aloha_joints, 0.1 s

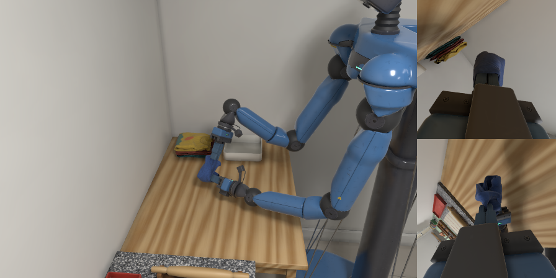R joints -4 21 107 24 -105 49, 583 -95 189, 30 42 -86, -48 -71 -52, 5. L joints -26 5 75 149 -13 -9, 603 -72 100, 84 -54 3, 41 66 63, 7. Torso joints 658. Base. Camera 422 1095 937, 13 -87 -48, -99 -13 -5
[-0.460, 0.085, 1.317, 2.607, -0.227, -0.156, 0.07, -0.064, 0.359, 1.870, 0.425, -1.836, 0.863, 0.05, 0.658, 0.000, 0.000, 0.000]

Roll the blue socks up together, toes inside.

[-0.461, 0.090, 1.311, 2.629, -0.229, -0.095, 0.06, -0.037, 0.331, 1.876, 0.456, -1.803, 0.836, 0.00, 0.658, 0.000, 0.000, 0.000]
